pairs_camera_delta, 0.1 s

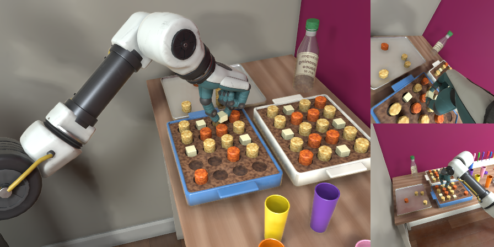R 72 -20 677, 8 78 62, 84 -39 38, 5, tips 15 32 123, 16 60 125, 6 44 64, -10 41 57, -22 41 51. Base. Camera 487, -8 -78 -61

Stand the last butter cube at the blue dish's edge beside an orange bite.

position x=+12 y=+32 z=-41 rotation rx=+0.3 ry=+7.3 rz=+6.0 grip=-5 thumb thumb_x=+1 thumb_y=+10 thumb_z=-3 index index_x=+1 index_y=-9 index_z=-3 middle middle_x=+0 middle_y=+0 middle_z=-1 ring ring_x=-1 ring_y=+1 ring_z=+0 little little_x=+1 little_y=+0 little_z=+0
